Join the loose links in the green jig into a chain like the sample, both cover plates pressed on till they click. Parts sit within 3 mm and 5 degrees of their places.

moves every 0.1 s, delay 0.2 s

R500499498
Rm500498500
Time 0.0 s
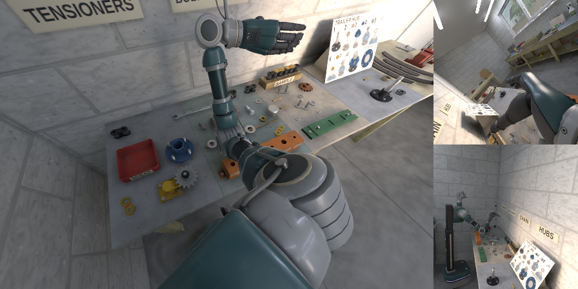C557 R546542376571515569571491430096t515488623i521606624m504606625r487607622l472604602e512609322

Ri498500500m500481499r500489501l500498501
Ri496500500m500456485r500458494l502476507
Ri495500500m502445462r502437467l506446496
Rm502459456r503449447l507439468
Ri498500500m502482469r502476456l505461455
Rr501496479l501489465
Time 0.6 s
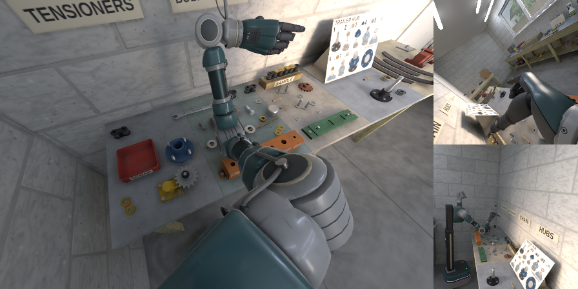C557 R546542376571515569571491430073t515488623i516605624m505548591r489543591l477550598e512609322

Rm500499493l500501483
Rr500500498
R500498499r500501496l501500497
R500495500501499498500
R500488503503498495500r500500498
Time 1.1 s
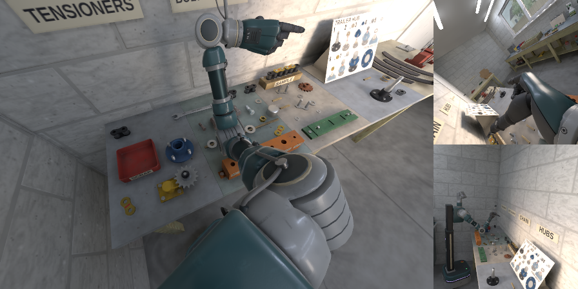C557 R546542376571516569571491430072t515488623i516605624m506544575r490539569l478539561e512609322

R500480505504497492500r500500499
R500472508506495489500
R498465510508493486500e511495507
R495458512509492483500e512493507
R491452512509491480500e516491509
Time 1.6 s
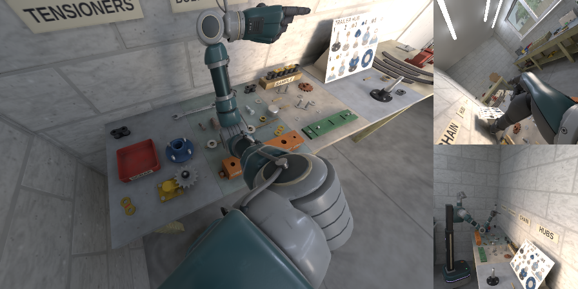C557 R546532380568501574573486433072t515488623i516605624m506543575r490540566l479539560e515607324

R486448512510489477500e520491509
R481445511511487475500e522490510
R474444510511486473500e525488510
R467444509511485470500e527486509
R461447507510484468500e528485508
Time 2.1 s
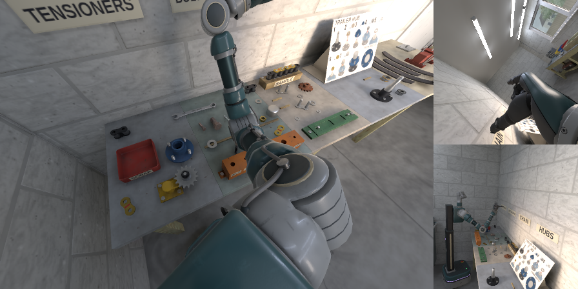C557 R538504388545464582576467443072t515488623i516605624m506543575r490540566l479539560e523602329

R455453504509483468500e530484508
R450461501508482467500e531483507
R447470500506482466500e531481506
R446479499504482465500e532480504
R447489497502482465500e532479503
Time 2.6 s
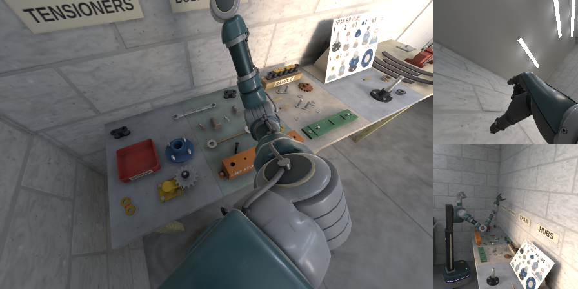C557 R510478392485440579558431458072t515488623i516605624m506543575r490540566l479539560e539591334

R450499496499483466500e532480501
R455509495497484467500e530479500
R461516494496485468500
R467522493495487469500
R473525493493488471500
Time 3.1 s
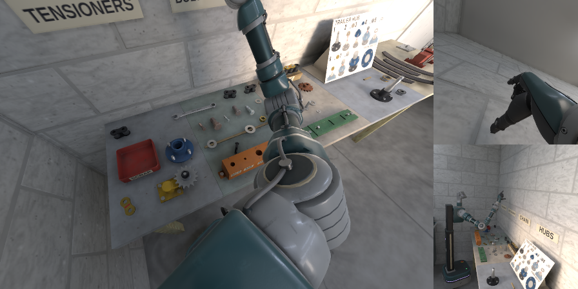C557 R485479391437463568522407471072t515488623i516605624m506543575r490540566l479539560e552582335

R480527493493490473500
R487528493492491475500
R491528493492492478500
R496525493493494481500
R499522494493495484500
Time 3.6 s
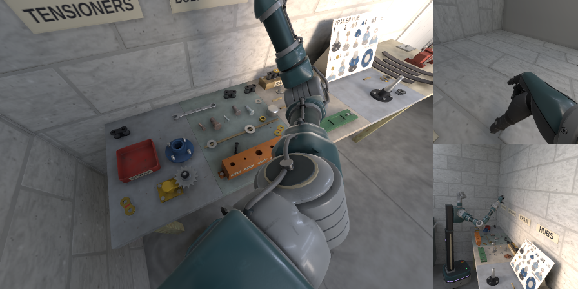C557 R472497389417512555476404485072t515488623i515605624m506543575r490540566l479539560e566570333

R501518494494496487500
R502514495496498490500
R502510496497499493500
R501505497498499496500
hold
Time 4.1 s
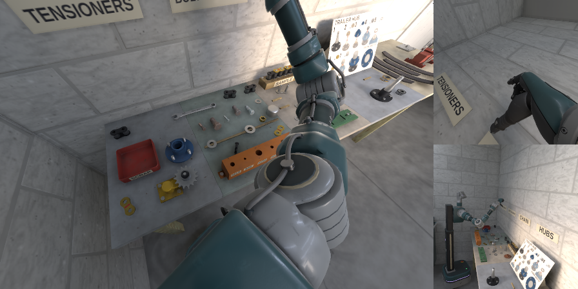C557 R473507387419534548457410491072t515488623i515605624m506543575r490540566l479539560e570566331

hold
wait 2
R499498497
R499498496
hold
hold
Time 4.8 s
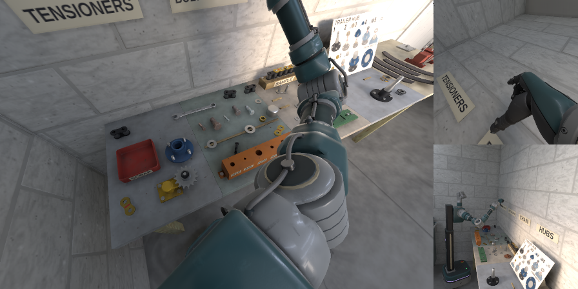C557 R473508386420537547455411492072t515488623i515605624m506543575r490540566l479539560e571566331

hold
R499498498
R499493498e498496501
R500485498e498488501
R500477498e498482501
R500473497e497479502
R499476498e497480502
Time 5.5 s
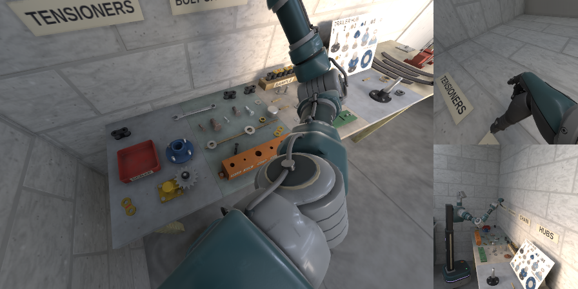C557 R473507386420537547455411492072t515488623i515605624m506543575r490540566l479539560e571564331

R500479498e498482501
R500481498e499482500
R500479498e500480500
R500479498e499481500
R500479498e499481500
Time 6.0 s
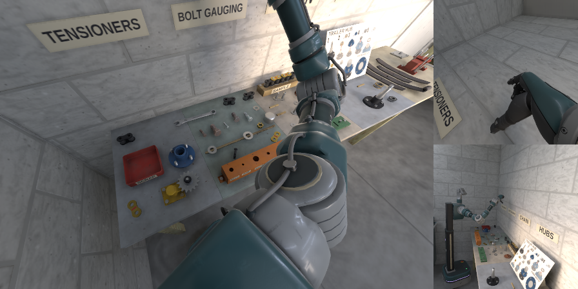C557 R473506386420537547455411492072t515488623i515605624m506543575r490540566l479539560e570565331

R499478498e500479500
R499481498e500480500
R500487498e502485498
hold
hold
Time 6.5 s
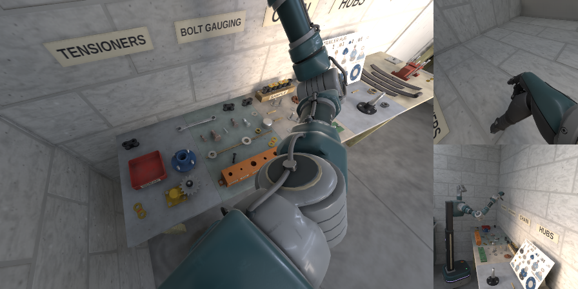C557 R473507386420537547455411492072t515488623i515606624m506543575r490540566l479539560e571565331

hold
hold
R499498497
hold
B499497498
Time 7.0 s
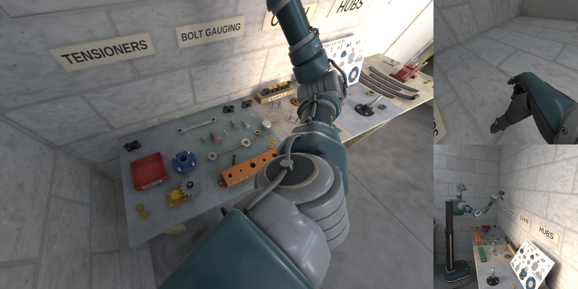C557 R473508386420537547455411492072t515488623i515605624m506543575r490540566l479539560e571566330

B498493494
B497487491
B496483487
B495478484
B494475481
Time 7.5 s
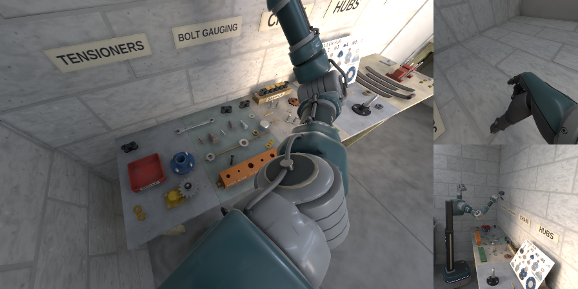C557 R473508386420537547455411492072t515488623i515605624m506543575r490540566l479539560e572566331

B493471478
B492467475
B491463473
B490461471
B489459469
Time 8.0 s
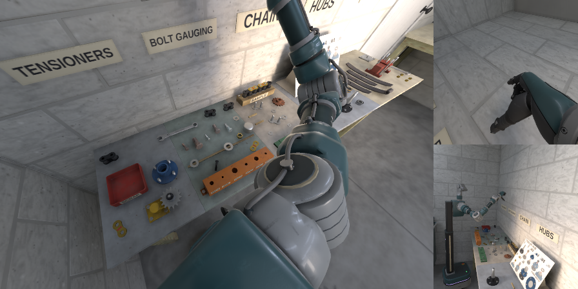C557 R473508386420537547455411492072t515488623i515605624m506543575r490540566l479539560e575566331

B488456466
B488454465
B488453464
B488452464
B487451463
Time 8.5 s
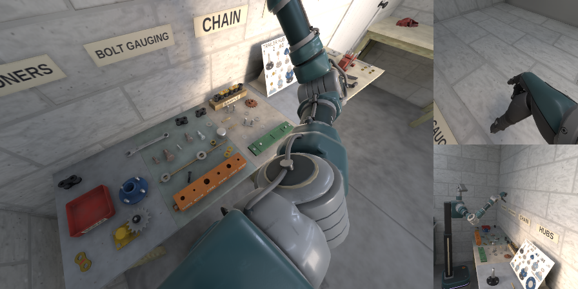C557 R473508386420537547455411492072t515488623i515605624m506543575r490540566l479539560e571566330

B487451463
B487451463
B488452464
B488453465
B489455466
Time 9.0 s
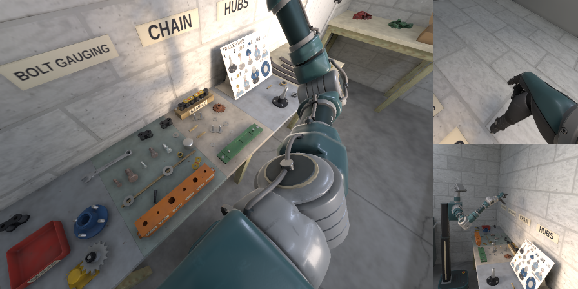C557 R473508386420537547455411492072t515488623i515605624m506543575r490540566l479539560e571566330

B489457467
B490460469
B490462472
B491465474
B492468476
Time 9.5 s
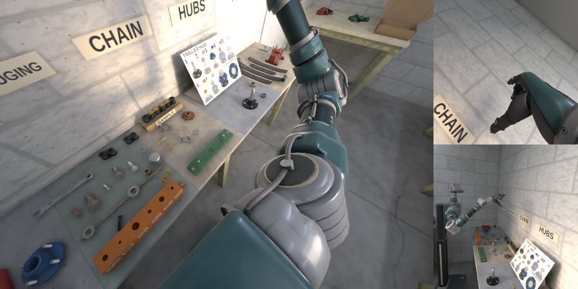C557 R473508386420537547455411492072t515488623i515605624m506543575r490540566l479539560e571566330

B493473479
B495477483
B496481486
B497485489
B497490492
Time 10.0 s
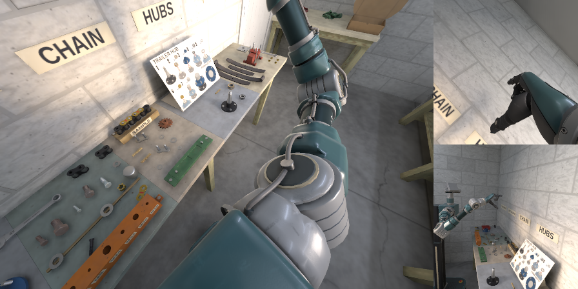C557 R473508386420537547455411492072t515488623i515605624m506543575r490540566l479539560e570566330

B498494496
hold
hold
hold
hold
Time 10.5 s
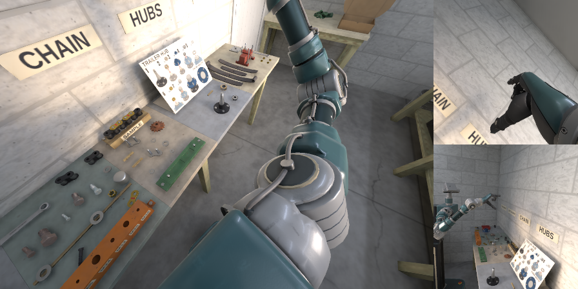C557 R473508386420537547455411492072t515488623i515605624m506543575r490540566l479539560e570566330

hold
R496505493500500499500t500502501i500498501
R489512487500501498500t500507501i500493501
R482520481500502493500t500512501i500488501
R477527476500503487500t500514501i500488500
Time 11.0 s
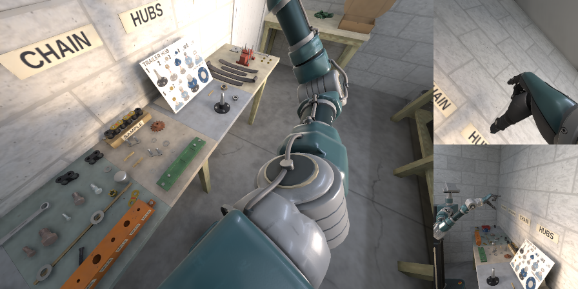C557 R472509385420537547454411492071t515488623i516605624m506543575r490540566l479539560e571566330

R471533471500504479500
R468539468500505473500i500492500
R467542469500504472500t500503498
R468545470500503473500t500499500i500494500
R470547470499500479500t501517500i501480498m500500497r500501498l500500498
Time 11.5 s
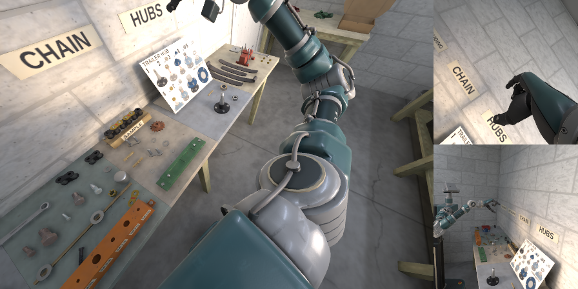C557 R460526373437558551430428496047t515504625i516589625m506543575r490540566l479539560e570562331

R472548470498498486500t500504500i499500500m500500499r500501500l500500499
R474550471498496493500i499505500l500500501
R475552472499494497500t499497499i499508500m500500501r500500501l500500501
R476553473499493500500t500498500i500504500
R477554475500493501500t500499500
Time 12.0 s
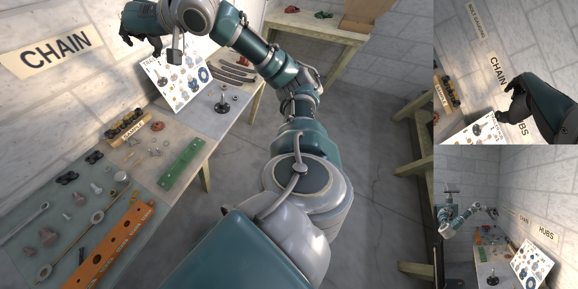C557 R446552359459576550411454496036t515511625i515581626m506543573r490541566l479539559e557568337

R478555476501494500500
R479556477501495499500
R479557479503496496500
R481559480506497492500
R482560481508499486500
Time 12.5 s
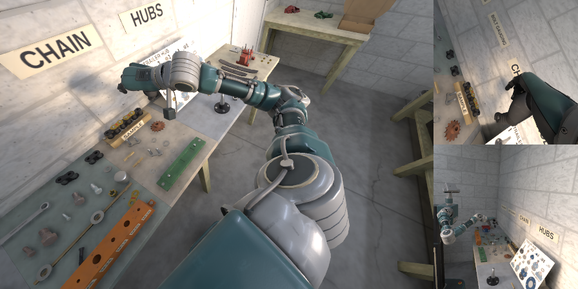C557 R433582346454576545412455486040t515509625i515585626m506543574r490541566l479539560e554581335

R484560482508501482500
R485560485508502480500
R488561488508503480500
R492557491507503484500
R495551494504502489500
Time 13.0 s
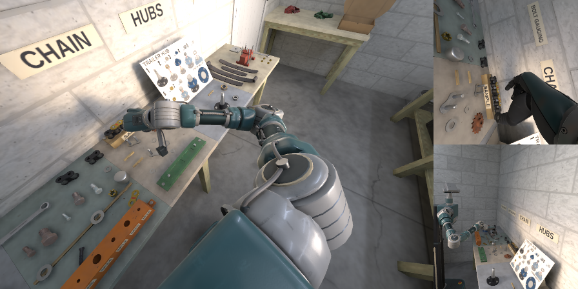C557 R425614337474580555404481481040t515509625i515585626m506543574r490541566l479539560e539596332

R498540496502501494500
R500528498
R501515498
hold
hold
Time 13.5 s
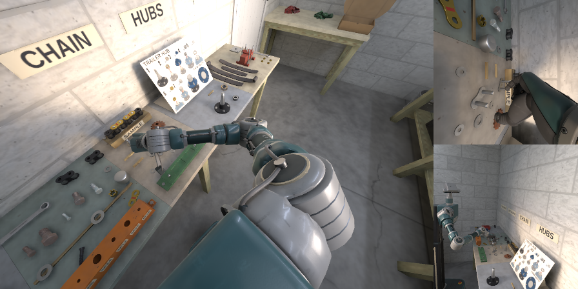C557 R423639335490579561401500483040t515509625i515585626m506543574r490541566l479539560e532605326

R499499499
R499500500
R500507502500499500500
R500515504
R500521504500499500500
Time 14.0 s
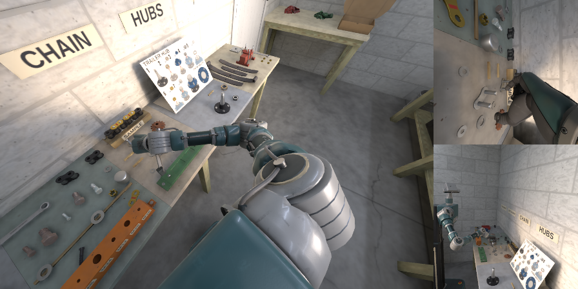C557 R423641336489579561402500482040t515509625i515585626m506543574r490541566l479539560e532606326

R500521501
R500517499e501503497
R500513498e501502499
hold
R500502498
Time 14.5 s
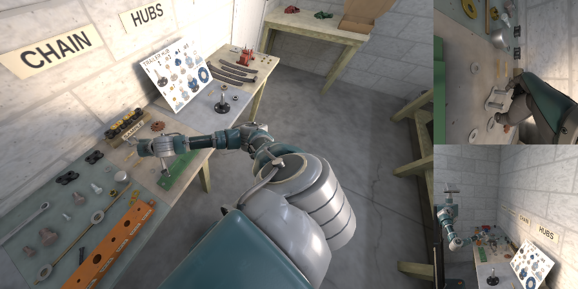C557 R423651337489579560402500482040t515509625i515585626m506543574r490541566l479539560e533608324

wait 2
Rt500505500i500495500
Rt500511500i500490500
Rt500511500i500489500
Rt500510500i500489500
Rt500501499i500496499
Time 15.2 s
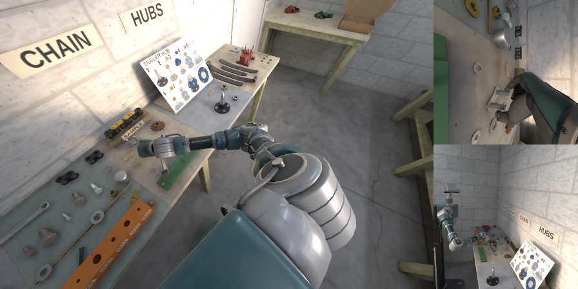C557 R423652337489579560402500482030t515516625i515579626m506543574r490541566l479539560e533608324

Rt500507499i501490498m500500498r500500498l500500498
Rt501514497i502484496m500500497r500500497l501500497
Rt501517497i502484497
Rt502519497i502483497m500500497r500500497l501501497
Rt501519497m500500497r500500497
Rm500500497l500500498
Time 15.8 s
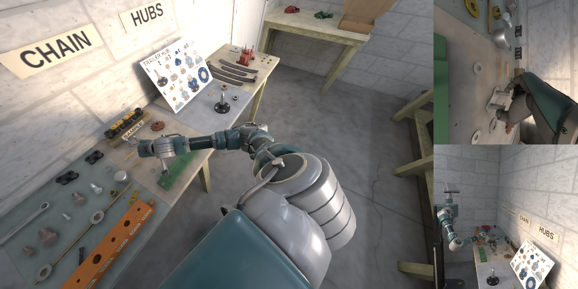C557 R423652337489579560402500482028t515516624i515575625m506543571r490540564l479539557e533608324

Rm501500497r500500497l500500498
hold
R500498499m500500497r500501497l500501498
R500494499
R500489499m500500497r500501498l500501498
R500483498
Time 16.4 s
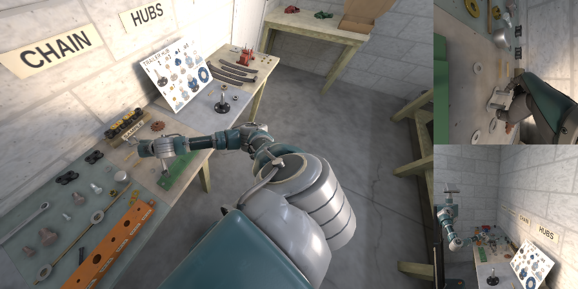C557 R423651337489579560402500482028t515517624i515576625m507544566r490541559l479540553e533608324

R501477497500499500500
R504470496500497500500m500502499r499501499l500501499
R513467493500490500500
R525467487500480500500
R535473483500474500500
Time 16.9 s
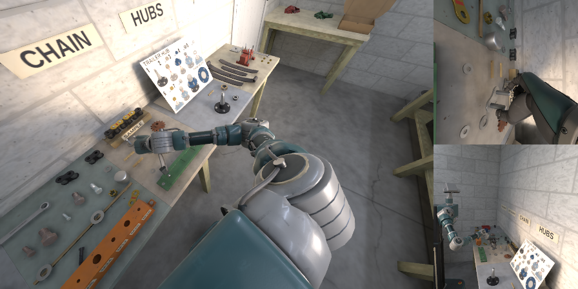C557 R424642337487579560402500480028t515517624i515576625m507544563r490542557l478541551e534604327

R541483480500471500500
R543493478500470500500
R543501478499470500500e544453501
R539510480499473500500e534461498
R532520484499478500500e523476496
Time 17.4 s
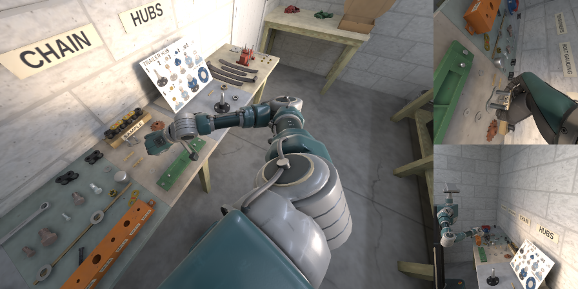C557 R441630328462579549421501439029t515517624i515576625m507545562r490542556l478542551e556584333

R522525489500486500500
R510525495500494500500
R503518497500498500500
R500508497
R500501497
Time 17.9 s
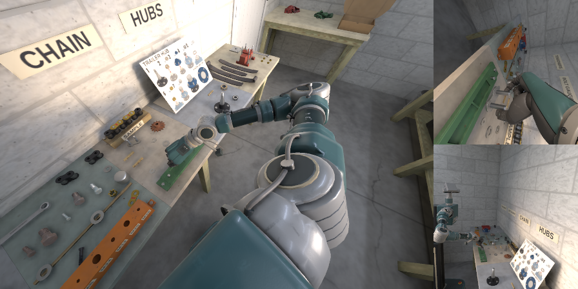C557 R454640321448579534445500416029t515517624i515576625m507546562r490542556l478542551e567574331

hold
hold
R499502494499499497500
R498505491499498494500
R496506493500498493500
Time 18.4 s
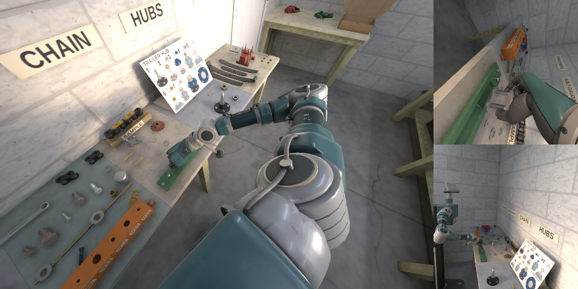C557 R455642320448579533446500416029t515517624i515576625m507546562r490542556l478542551e567575331

R496506497500500493500
R497506498499501492500
R498505498499501492500
R498503499
R499502499
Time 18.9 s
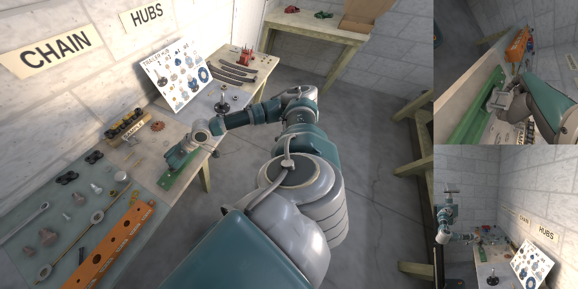C557 R454646318458585531447505415029t515517624i515576625m507546562r490542556l478542551e561578333

R498500498
R497499497
R497499498
R499500499499500501500
R502501499498500505500
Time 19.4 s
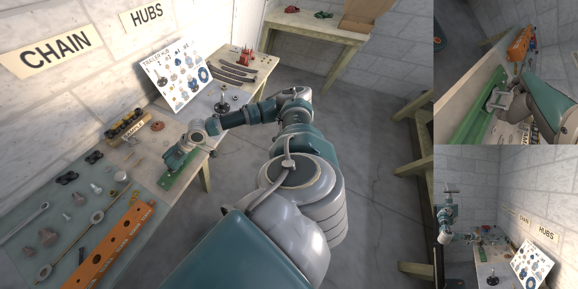C557 R453647318462587531447507416029t515517624i515576625m507546562r490542556l478542551e558579334

R504502499498499508500
R505502498501499510500t502518497r500501499
R504502497504500510500
R503502497
R501500498502500502500
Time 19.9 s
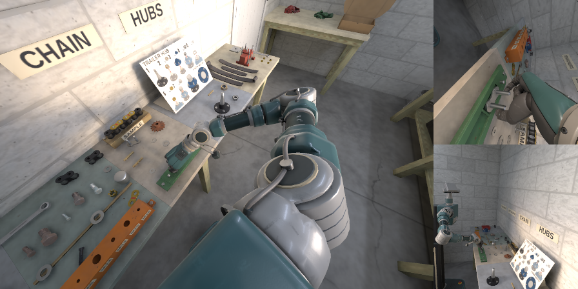C557 R454648318451582530447500415029t516517625i515576625m507546562r490543556l478542551e564579331

hold
R500500498500500500500
hold
hold
hold
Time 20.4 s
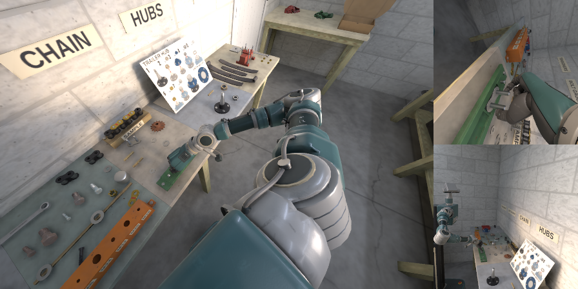C557 R454649318448579532447500415029t516517625i515576625m507546562r490543556l478542551e564579331

hold
hold
R499501499
hold
hold
R500499498
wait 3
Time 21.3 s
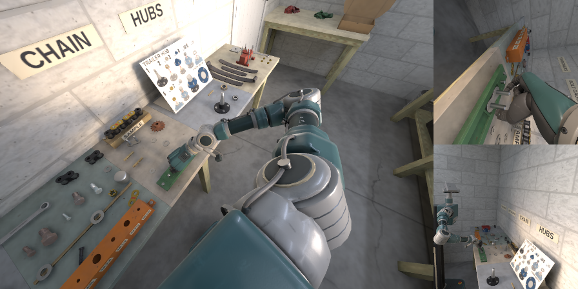C557 R454649318448579532447500415029t516517624i515576625m507546562r490543556l478542551e564579331

R499500498t501515497i501485497
Rt500506499i500494499
Rt500499500i500501500
Rt500499500
Rt500499500i500502500
Rt500498500i500502500
Rt500497500i500503500
Ri500502500
Rt500499500m500499505r500499502l500499501
Rm500498507r500498506l501498505
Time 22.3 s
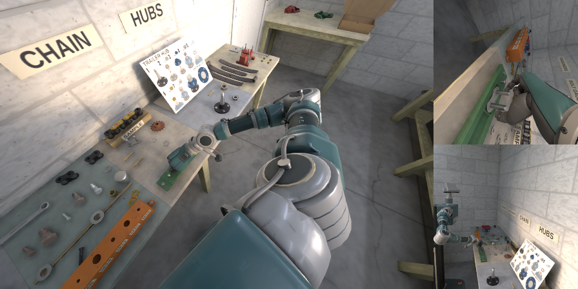C557 R454649318448579532447500415035t515513624i515580625m507546562r490543556l478542551e564579331

Rt500501500m500498507r500499505l500498504
Rm500500506r500499503l501498506
Rm500500505r500498504
Rl501500504
Rl500500502
